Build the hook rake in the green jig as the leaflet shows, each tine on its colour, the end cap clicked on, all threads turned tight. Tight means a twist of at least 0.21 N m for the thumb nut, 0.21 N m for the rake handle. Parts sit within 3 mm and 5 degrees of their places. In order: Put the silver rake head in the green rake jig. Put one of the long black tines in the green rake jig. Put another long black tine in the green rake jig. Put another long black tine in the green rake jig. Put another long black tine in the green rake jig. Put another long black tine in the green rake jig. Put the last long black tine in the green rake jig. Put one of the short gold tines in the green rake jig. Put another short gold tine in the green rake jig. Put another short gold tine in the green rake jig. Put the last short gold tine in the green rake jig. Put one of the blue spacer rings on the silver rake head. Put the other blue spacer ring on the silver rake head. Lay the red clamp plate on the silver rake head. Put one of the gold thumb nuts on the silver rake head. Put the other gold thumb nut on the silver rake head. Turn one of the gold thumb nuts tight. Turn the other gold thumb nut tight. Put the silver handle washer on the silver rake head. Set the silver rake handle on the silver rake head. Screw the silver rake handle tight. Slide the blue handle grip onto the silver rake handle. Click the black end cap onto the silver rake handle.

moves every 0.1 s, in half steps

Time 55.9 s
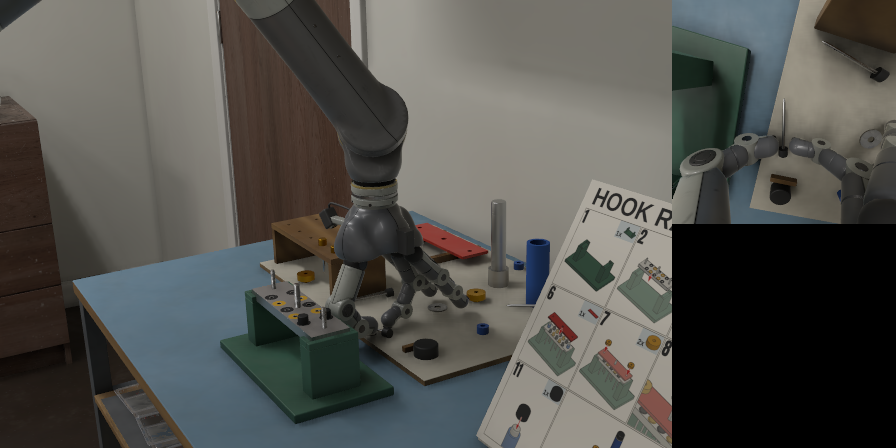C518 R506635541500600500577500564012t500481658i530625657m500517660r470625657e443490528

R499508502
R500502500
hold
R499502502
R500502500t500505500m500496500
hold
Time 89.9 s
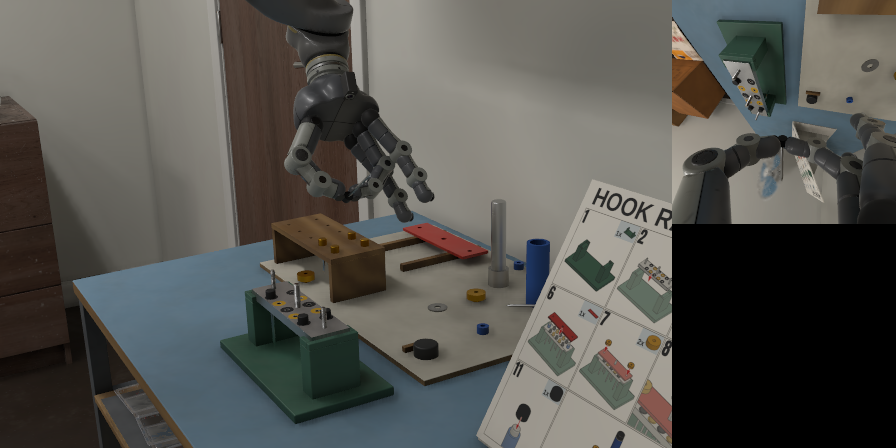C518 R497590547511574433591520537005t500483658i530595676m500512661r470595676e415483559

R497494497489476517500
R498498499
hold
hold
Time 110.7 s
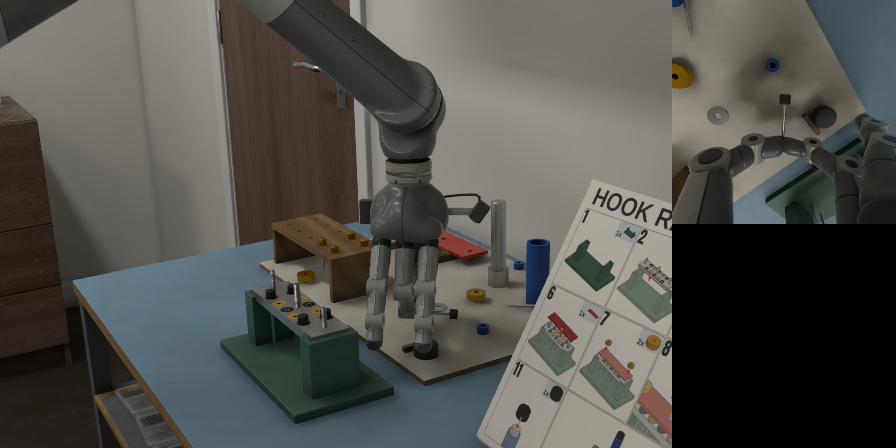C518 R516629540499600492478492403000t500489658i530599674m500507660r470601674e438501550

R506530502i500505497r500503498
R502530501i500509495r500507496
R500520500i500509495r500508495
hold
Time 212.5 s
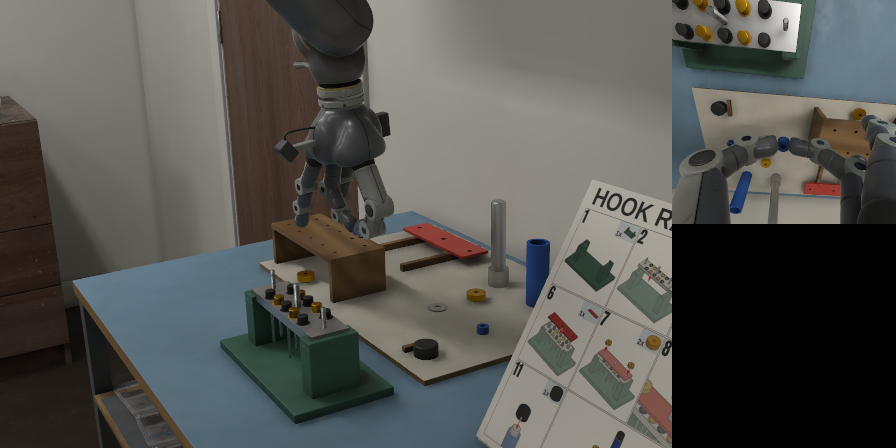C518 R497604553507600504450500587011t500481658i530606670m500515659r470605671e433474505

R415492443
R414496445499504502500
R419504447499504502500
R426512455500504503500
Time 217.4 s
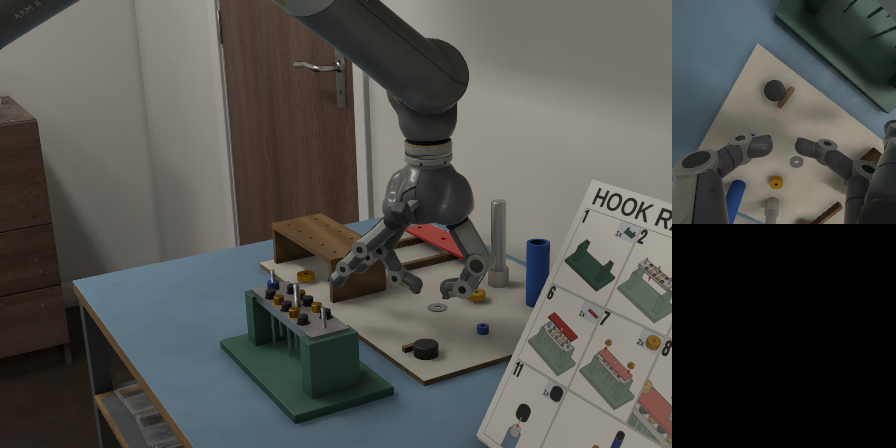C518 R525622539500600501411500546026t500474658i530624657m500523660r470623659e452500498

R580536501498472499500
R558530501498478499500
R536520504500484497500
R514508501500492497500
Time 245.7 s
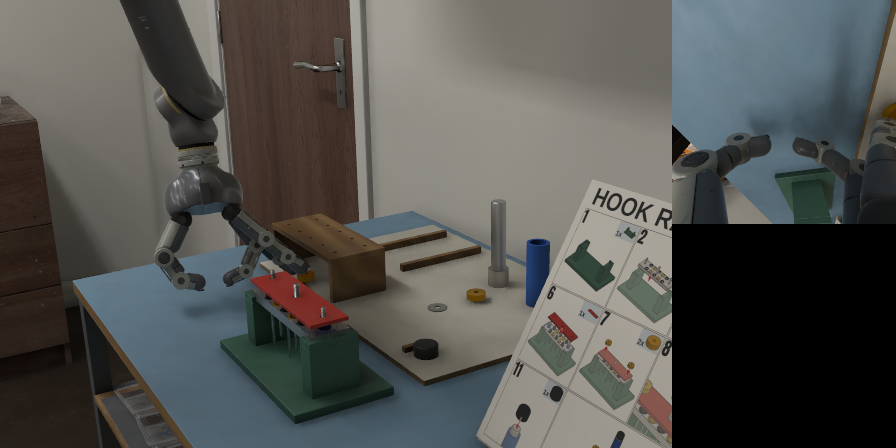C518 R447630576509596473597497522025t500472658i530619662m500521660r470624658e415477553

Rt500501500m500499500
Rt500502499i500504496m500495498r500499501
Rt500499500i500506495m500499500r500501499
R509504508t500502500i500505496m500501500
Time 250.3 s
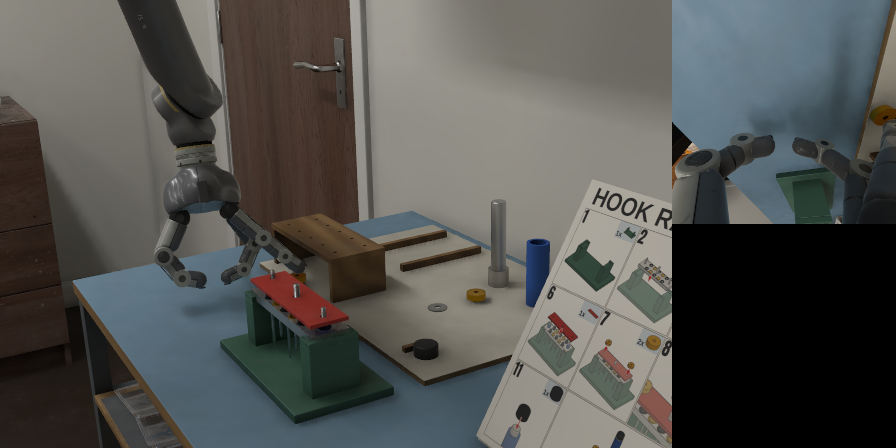C518 R446629576509596473597497522020t500477658i530625657m500520660r470623659e414477553

hold
R477492494t500496500m500505500
R452484489t500491500i500503497m500509500e478478489
R445482488i500503497e473474488
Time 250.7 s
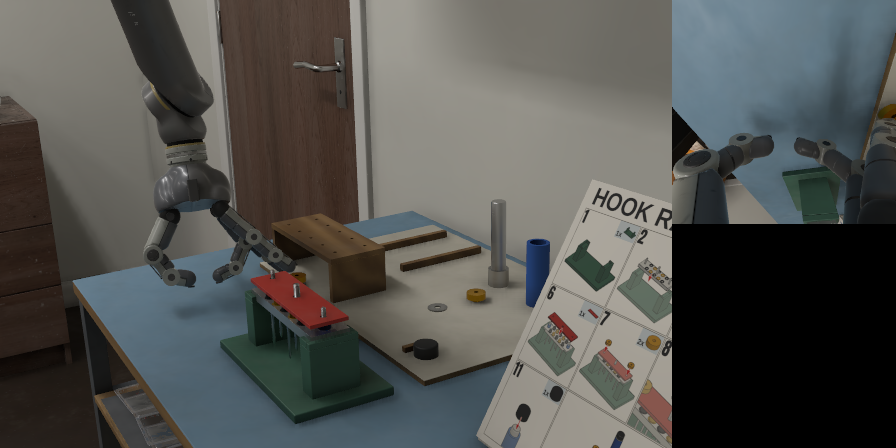C518 R443628576509596473597497522023t500476658i530619662m500522660r470623659e411475552

R452484489501502498500t500494500i500503497e474478494
R474490494502508494500i500503497e476484498
R496496502506514489500i500503497
R516500508511524483500
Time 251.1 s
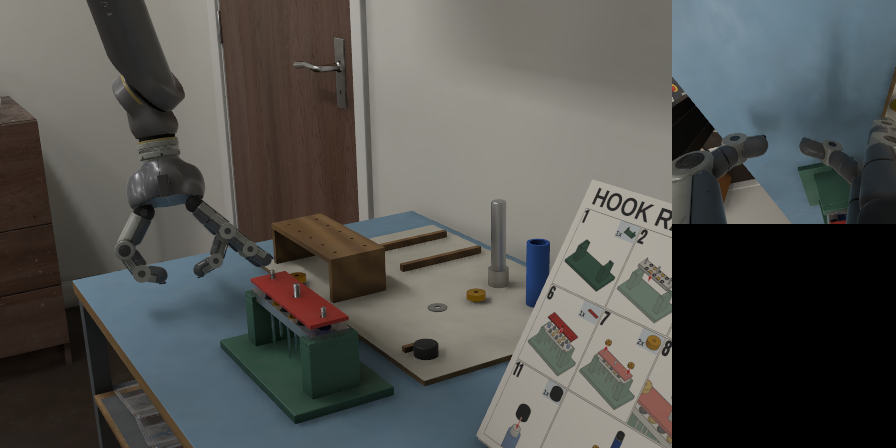C518 R435625574513596475598491517037t500468658i530617664m500529660r470623659e406471552

R527502512516532477500
R533504514519536474500
R536504516522538474500
R539506516523538475500i500506495
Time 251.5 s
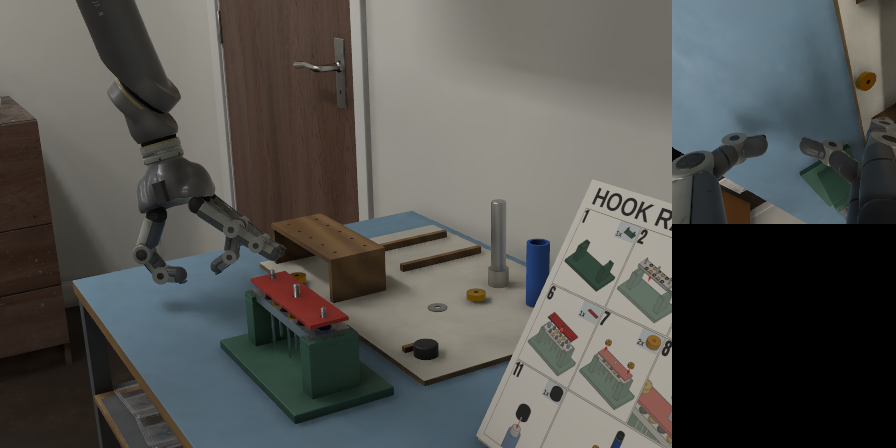C518 R442626577525596484596473487038t500468658i530616665m500529660r470623659e398471557

R539506516524538473500
R540506517526536475500
R539506519529536477500i500505496
R540508517531536479500i500505496
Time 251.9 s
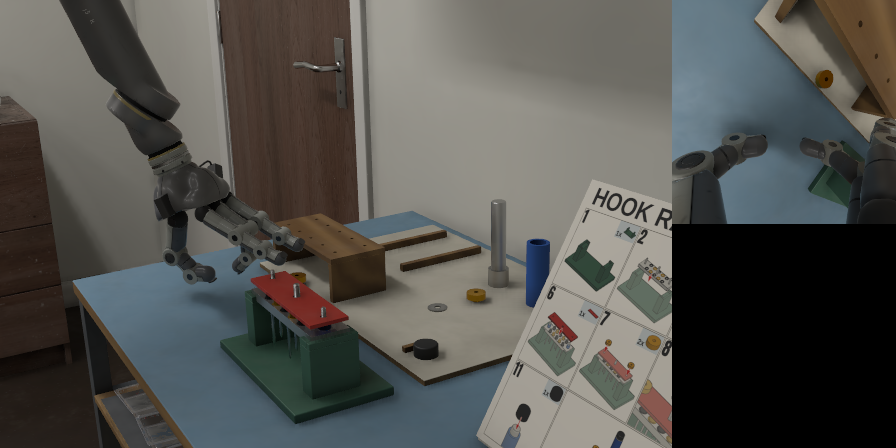C518 R451628581538592493581464455038t500468658i530619662m500529660r470623659e387475567

R540508517531534479500i500505496
R540506517533534478500i500504496
R540506517535534480500i500503497
R540506517536532481500
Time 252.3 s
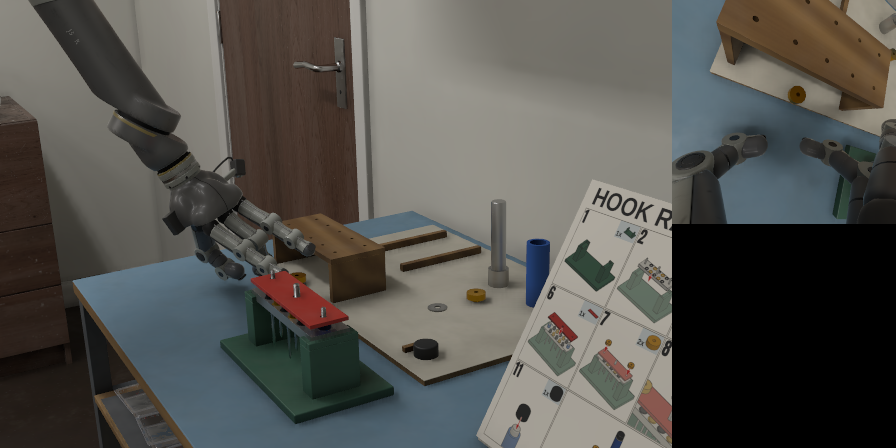C518 R459629585548588502563467430038t500468658i530623659m500529660r470623659e372487580

R540506517536532481500e459564544
R539506516537530484500e481552533
R534508512535528485500e495542525
R524508509530522489500e504530517
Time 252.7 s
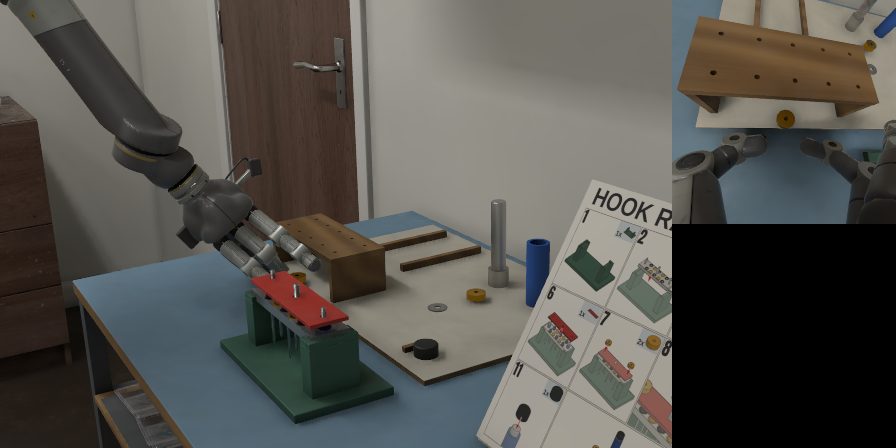C518 R468630589560579512540483410038t500468658i530624657m500529660r470623659e368497587

R513506503522514492500e508518509
R506502499512506495500e505508504
hold
R500500500
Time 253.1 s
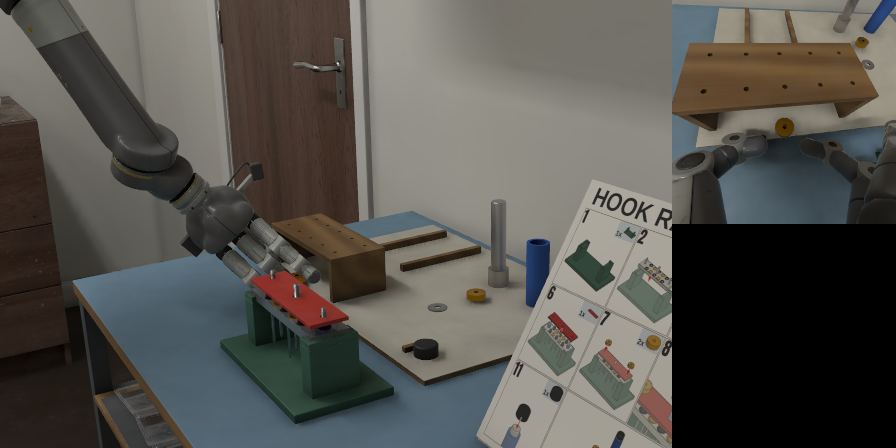C518 R470631590565574517531494405038t500468658i530624657m500529660r470623659e369499588

hold
R503502500
R516502503
R529504506
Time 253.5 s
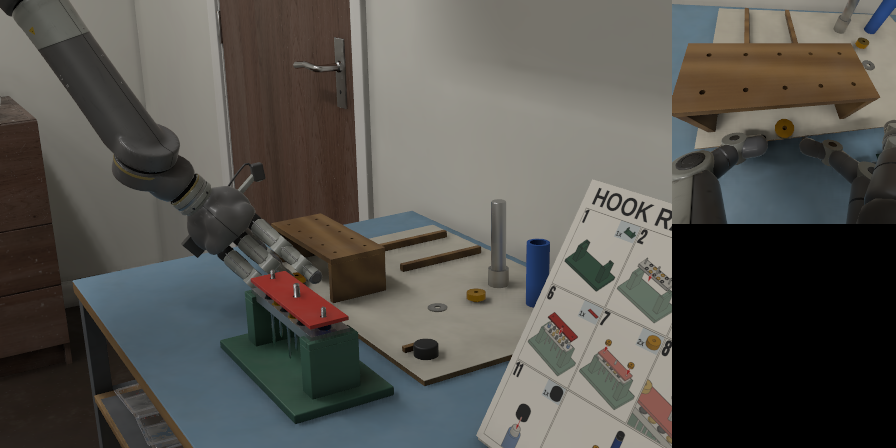C518 R472632590565574517531494405038t500468658i530624657m500529660r470623659e370500588

R532508508
R526512506
R515514504
R504514501
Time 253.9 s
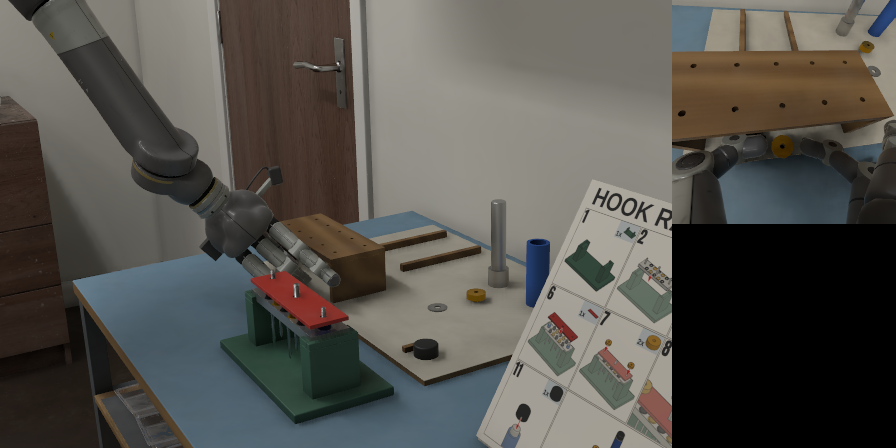C518 R477634591565574516531494405038t500468658i530624657m500529660r470623659e376502589

R500508500
hold
hold
Rt500504501m500495500
hold
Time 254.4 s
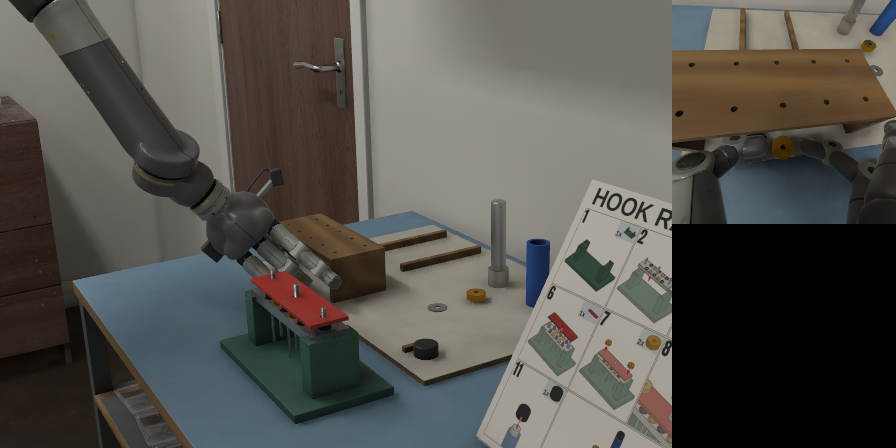C518 R477634592565574517531494405036t500469657i530624657m500529660r470624658e376502589

Rt500504501m500495500r500501499
Rt500504500m500495500
Rm500495500
Rt500498500m500495500
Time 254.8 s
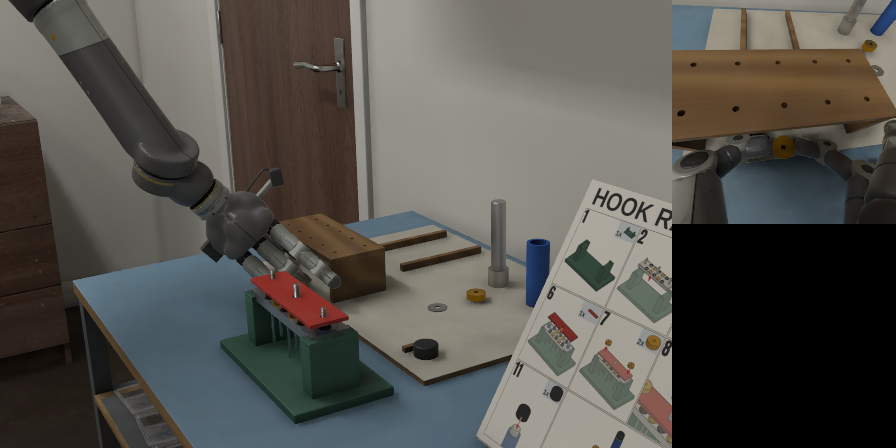C518 R477634592565574517531494405026t500472657i530624657m500522660r470624658e376502589

Rm500495500
Rt500499501m500499500
Rt500502500i500498502m500498498r500499500
Rt500503500i500493506m500497498r500496504
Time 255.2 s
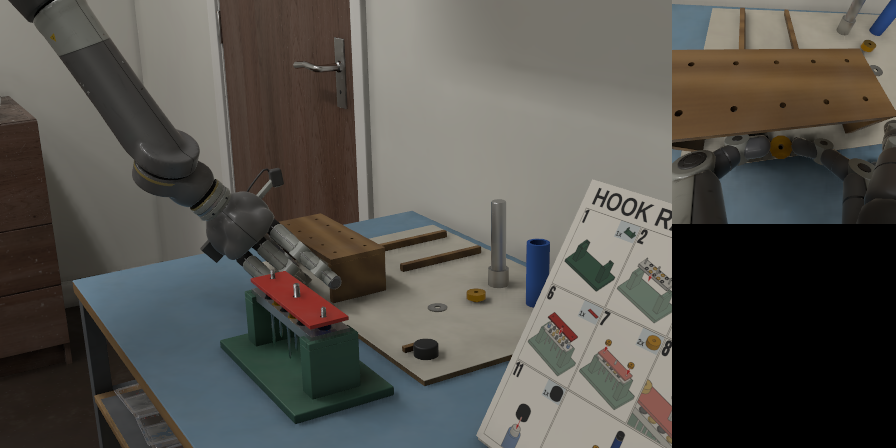C518 R477634592565574517531494405024t500472657i530624657m500519660r470623659e376502589

Rr500493506
Rt500504500i500492506m500496499r500491507
Ri500492506r500490508
Ri500492506
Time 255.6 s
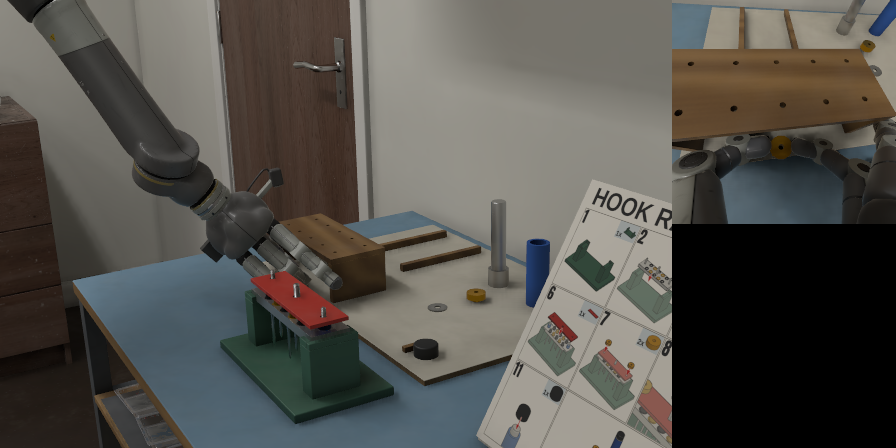C518 R477634591565574516531493405022t500473657i530615664m500519659r470620661e376502589

Rt500504499i500492505m500495498r500492506
R500502503502500501500i500492505r500492506
R500492503i500492505r500492506
R499482504i500492505r500492506
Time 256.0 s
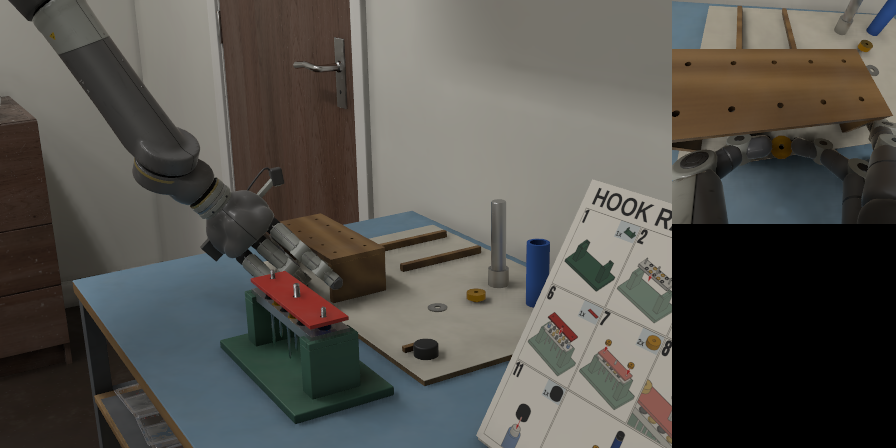C518 R477634591565575515530493405022t500474657i530611667m500519660r470618663e376502589

R499476504i500492505r500492506
R500476503502504501500
R499476494500514503500i500492504
R498468480499526504500r500500499
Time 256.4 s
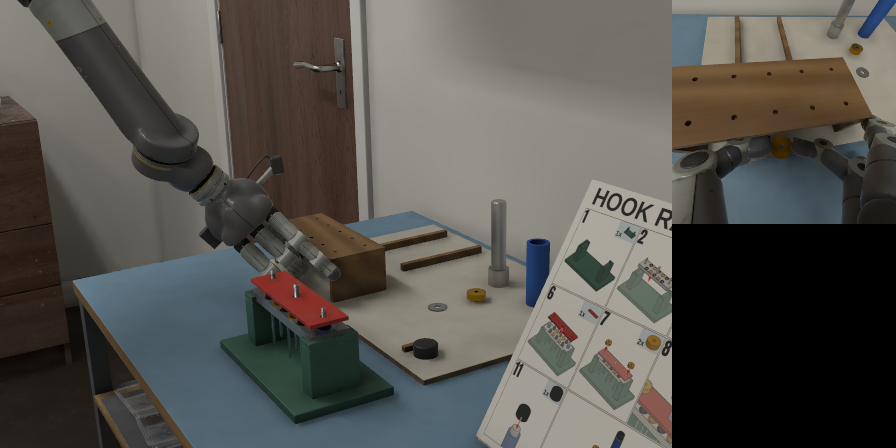C518 R477629590565575512525494403022t500474657i530604672m500519660r470609670e375497586

R497460459498540506500
R496454445499548504500i500498501m500495499r500500499
R494452435500554503500r500495503
R493452430499556502500r500492505
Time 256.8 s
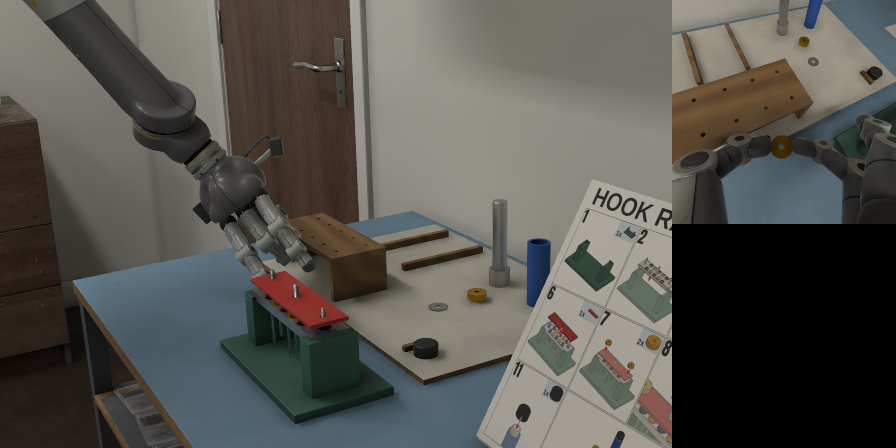C518 R476619579563577490492495401022t500474657i530600673m500519660r470608669e367492584

R494454425496556499500e457514509
R495456424495554496500e459528515
R494458425495550493500e459540521
R492460421495538493500e471522510
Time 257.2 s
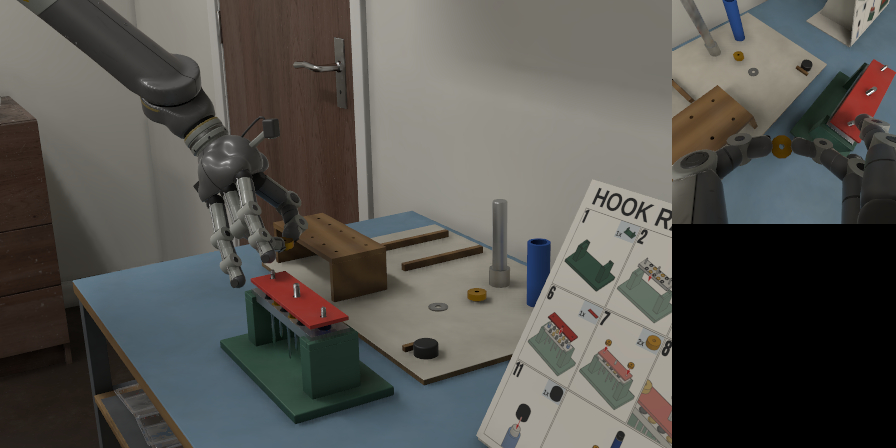C518 R475611564556576468458494410022t500474657i530600674m500519661r470601673e358496586

R492460408
R492466403498506499500
R491478410i500502500
R494498435i500501500m500495497
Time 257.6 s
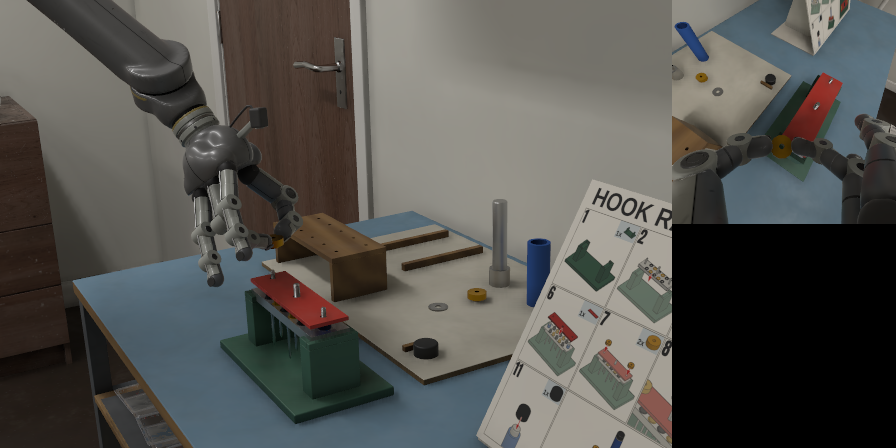C518 R473603544553575460446494416022t500474657i530600674m500519661r470601674e359490582

R496518463i500501499r500500499
R498524483t500502500i500503498m500497498r500503498
Ri500506497r500506496
R500502500i500507496r500507496
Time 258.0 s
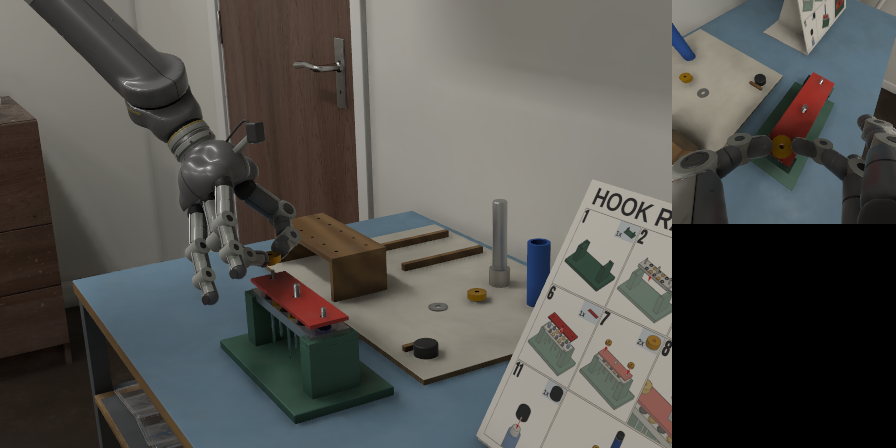C518 R472606536554574460446493416022t500474658i530604672m500519661r470603672e362490583

Ri500505497r500506497
hold
R500504500t500502499i500503498r500502499
R501512498501500498500
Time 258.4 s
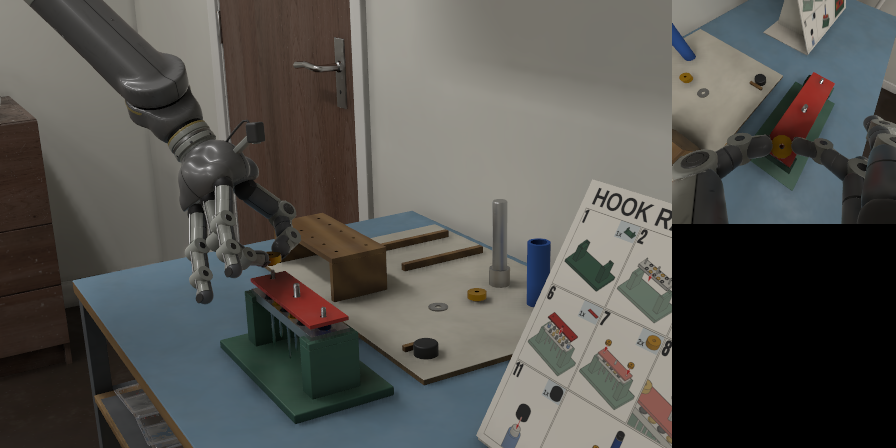C518 R472606536554574460446493416022t500474658i530608669m500519661r470609669e363491583

R501514498
R500512500
R500508500
R500508500
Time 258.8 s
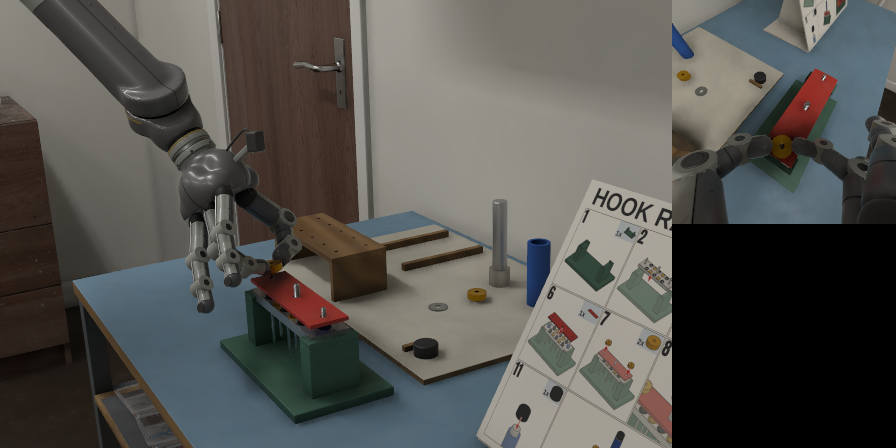C518 R472609536554574460446494416022t500474658i530610668m500519661r470609669e364492584

R500506500
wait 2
Rt500501499m500498499
Rt500501500m500499500
Rt500498500m500501500
Rt500497500m500503500
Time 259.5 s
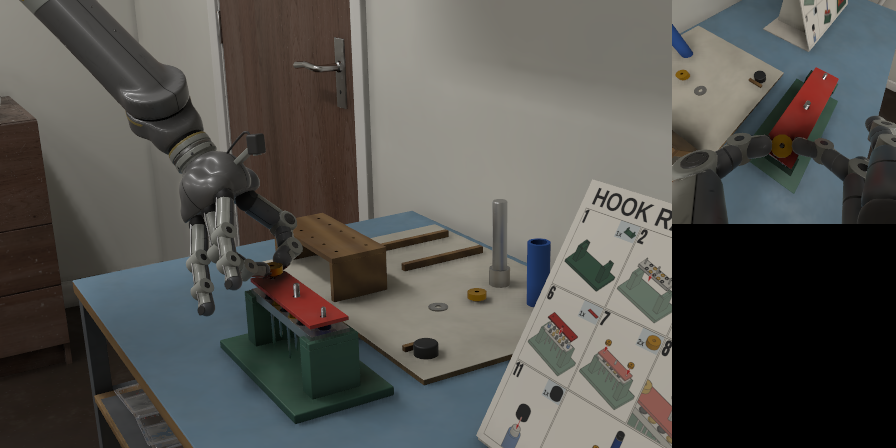C518 R472610536554574460446494416024t500473658i530610668m500520661r470609669e364493584

Rt500495500m500504500
Rt500494500i500504497m500509500r500504497
Rt500497500i500509494m500507499r500509493
Rt500499500i500511492r500512491
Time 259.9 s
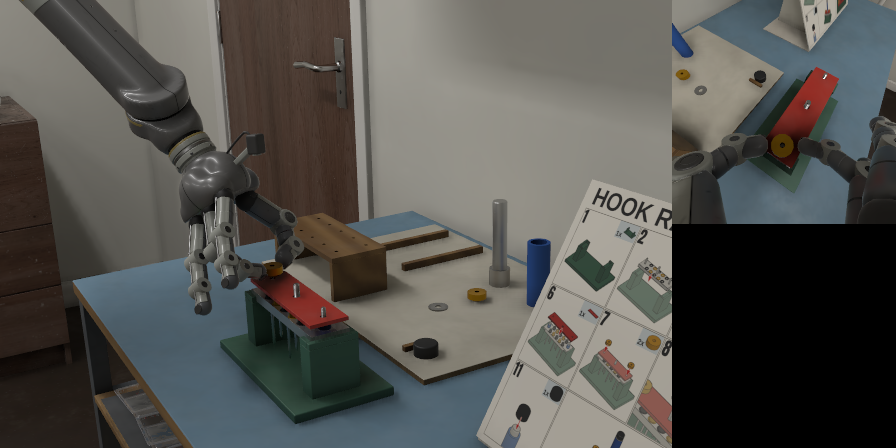C518 R472610536554574460446494416036t500468658i530616664m500528660r470615665e364493584

Rt500501500i500510493r500510492
Ri500506495r500507494
R501494498i500504496r500504497
R501484498
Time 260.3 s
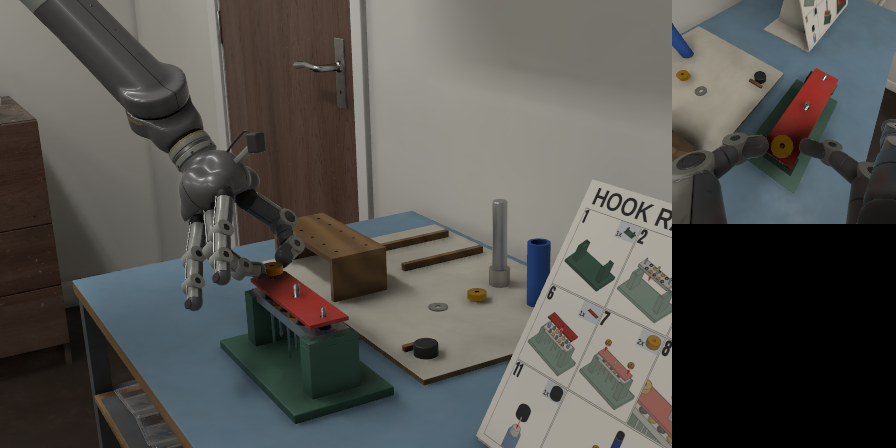C518 R472609536554574460446494416036t500469657i530623658m500529660r470624657e364492584

R500478500r500501499
R498478499
R500486500
R500494500498500499500i500501500
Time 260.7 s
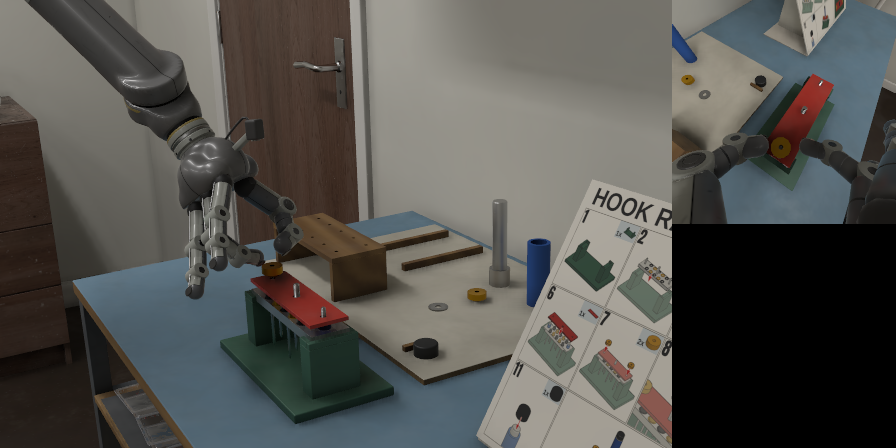C518 R472605536554574460446494416036t500469658i530624657m500529660r470620661e362490582

Rr500503497
R500500500r500503497
Rr500503497
Rt500498503m500502503r500503497
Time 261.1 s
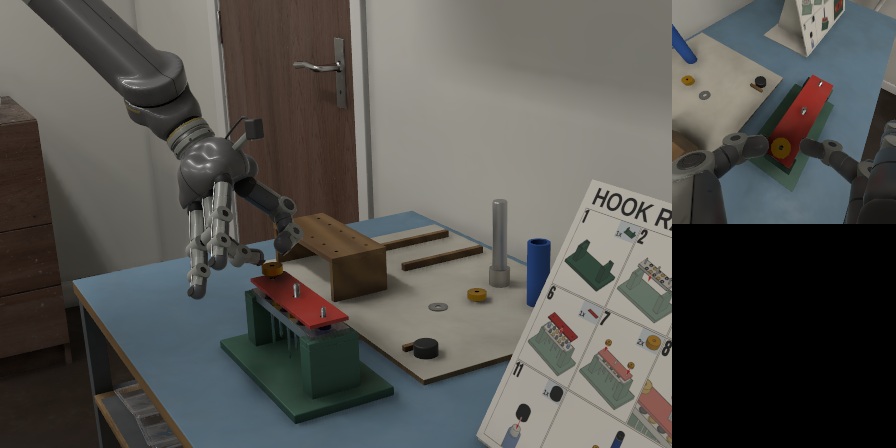C518 R472605536554574460446494416036t500469658i530625657m500529660r470618663e361490583

Rt500486513m500515513r500503497
Rt500464521m500538520r500503497
Rt500450517m500547516r500503497
Rt500455508m500541507
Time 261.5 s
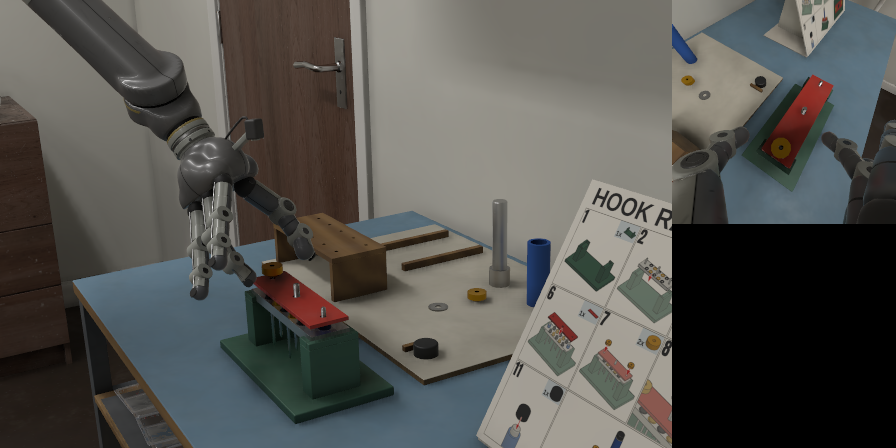C518 R472605536554574460446494416116t500431679i530625657m500571680r470616665e361491583

Rm500524500r500505496
Rt500483497m500514498r500506495
hold
Rt500496498r500505496
